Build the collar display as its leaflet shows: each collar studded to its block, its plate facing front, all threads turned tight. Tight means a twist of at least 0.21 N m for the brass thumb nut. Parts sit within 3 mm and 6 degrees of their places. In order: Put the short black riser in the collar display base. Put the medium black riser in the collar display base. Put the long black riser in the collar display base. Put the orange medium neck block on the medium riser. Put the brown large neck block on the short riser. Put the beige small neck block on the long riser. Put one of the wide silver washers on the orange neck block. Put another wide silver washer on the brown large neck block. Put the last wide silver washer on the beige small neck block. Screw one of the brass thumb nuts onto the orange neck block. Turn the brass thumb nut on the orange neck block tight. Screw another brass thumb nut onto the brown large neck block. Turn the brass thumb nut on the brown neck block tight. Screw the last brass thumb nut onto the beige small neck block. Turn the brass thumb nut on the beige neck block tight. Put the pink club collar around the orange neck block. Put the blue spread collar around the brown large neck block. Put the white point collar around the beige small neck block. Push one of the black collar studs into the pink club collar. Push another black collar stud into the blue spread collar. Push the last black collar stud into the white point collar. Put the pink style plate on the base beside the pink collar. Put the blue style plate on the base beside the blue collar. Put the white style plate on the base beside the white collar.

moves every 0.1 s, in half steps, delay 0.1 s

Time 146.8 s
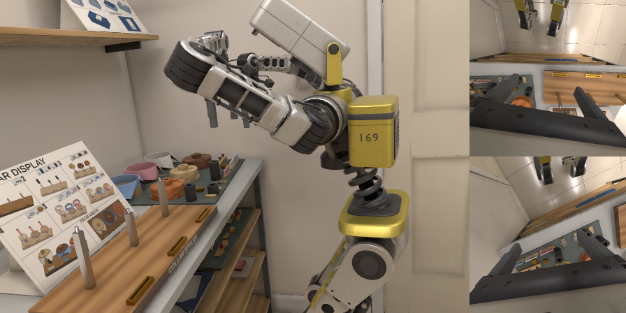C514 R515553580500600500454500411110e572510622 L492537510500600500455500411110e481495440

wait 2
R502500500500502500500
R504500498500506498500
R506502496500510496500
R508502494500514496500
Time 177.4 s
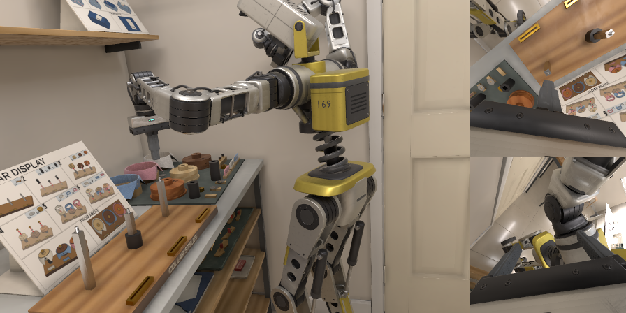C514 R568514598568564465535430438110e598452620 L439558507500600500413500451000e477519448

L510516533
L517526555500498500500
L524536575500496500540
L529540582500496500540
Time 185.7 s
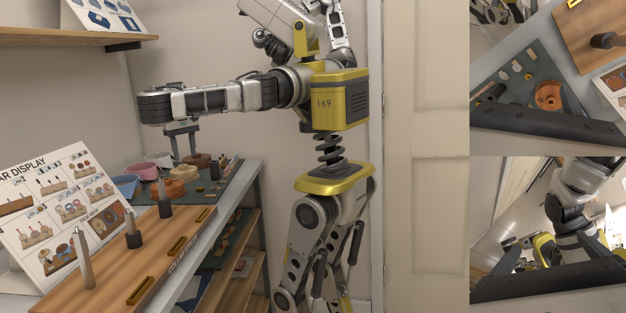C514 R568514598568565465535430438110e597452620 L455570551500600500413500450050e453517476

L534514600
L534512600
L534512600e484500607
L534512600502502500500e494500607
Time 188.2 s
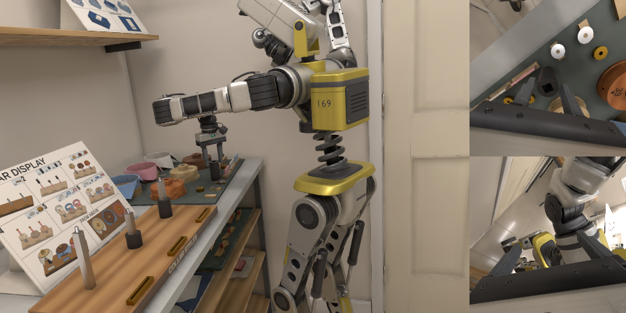C514 R568514598568564465535430438110e597452620 L472592599500600500413500451050e449527531

L500500500500500500460
L500500500500500500490
L500496498500500500490
L498478496500500500490
L495458488
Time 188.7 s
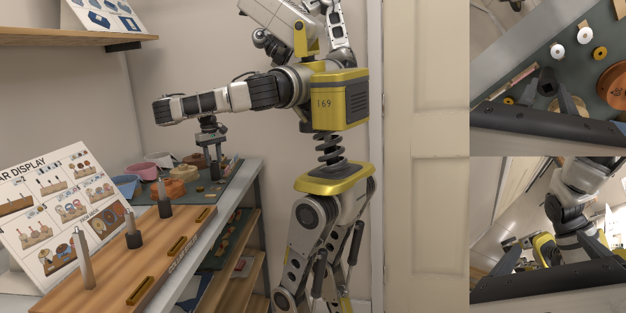C514 R568514598568564465535430438110e597452620 L472591598500600500413500451039e449527531

L487452457
L476452423498498500500e481466421
L470454406
L470456404498498500500
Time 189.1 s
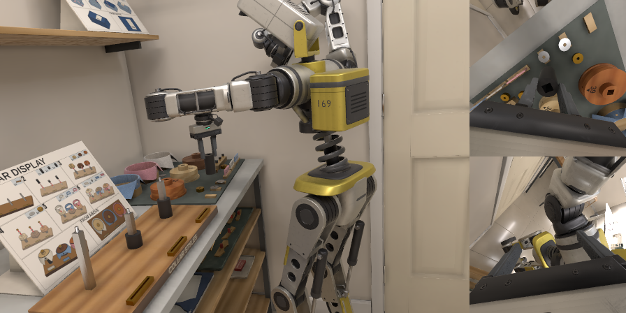C514 R568514598568564465534430438110e597452620 L468581587500600501413500450039e446522521

L470458404
L470458402500498500500
L470460402
L470458404498498500500
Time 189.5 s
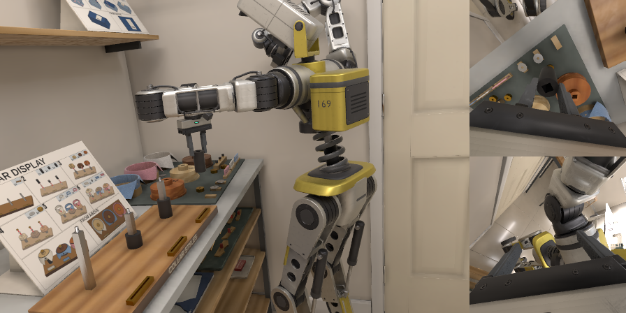C514 R568514598568564465534430438110e597452620 L462572565500600501414500449039e446518497

L470458404498496500500
L470458404
L468458402498498498500
L468458402498498498500
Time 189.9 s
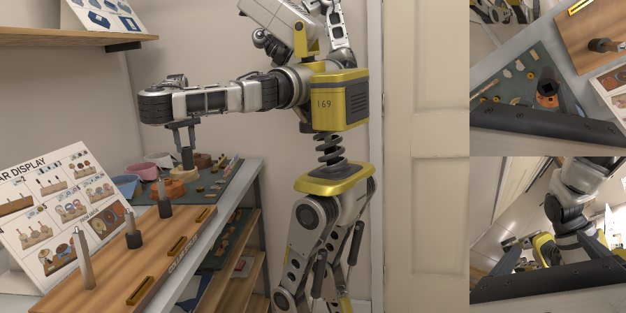C514 R568514598568564465534430438110e597452620 L455562544500600501415500447039e453517475

L468458404
L470460404498498500500
L470464402498496500500
L468470400
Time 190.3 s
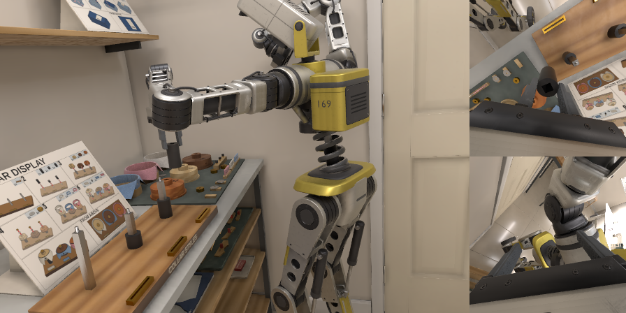C514 R568514598568564465534430438110e597452620 L448553523500600500416500446039e465518458

L466476398500498500500
L466484396500498500500
L468488396e558496463
Re498496502 L468492396498498500500e558478467
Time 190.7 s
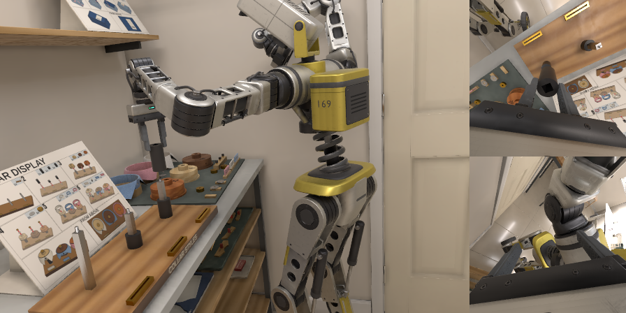C514 R568514598568564465534430438110e597452620 L441549500501600501417501445039e479520447

L466492396498496500500e557466473
L466492396e547458481
L468490396500498502500e543448487
L468492396500498502500e538450492
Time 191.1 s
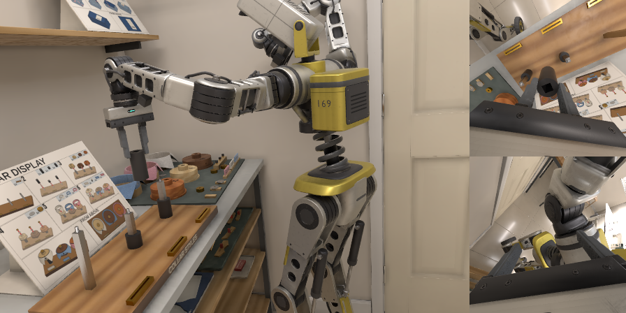C514 R568514598568564465534430438110e597452620 L433547477501600500418501443039e490513440

L466492396498496502500e522458499
L466492396e506466504
L466492398e492480506
L466492396500498500500e482498507
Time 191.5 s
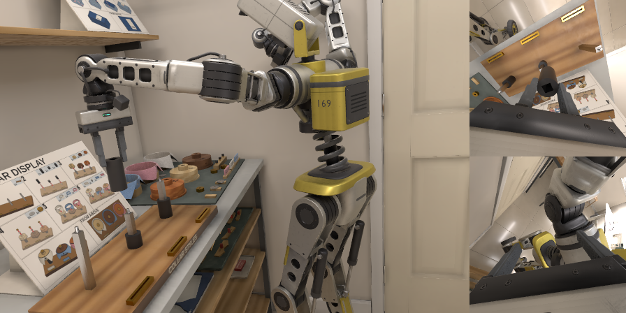C514 R568514598568564465535430438110e597452620 L426545454500600500419500442039e496504440

L466492396500496500500e471500512
L466494398e461502516
L466496402498498500500
L471500410
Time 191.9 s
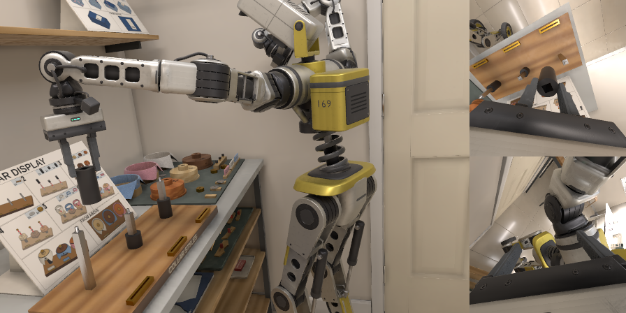C514 R568514598568564465534430438110e597452620 L419543431500600501420501440039e489503442

L481520441498498500500
L491536477
L496528494
hold
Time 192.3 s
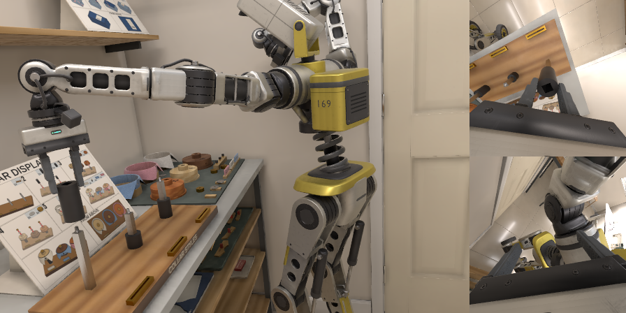C514 R568514598568564465535430438110e597452620 L415547421500600500421500439039e481505446

hold
hold
hold
L500514500
L500528500502500502500
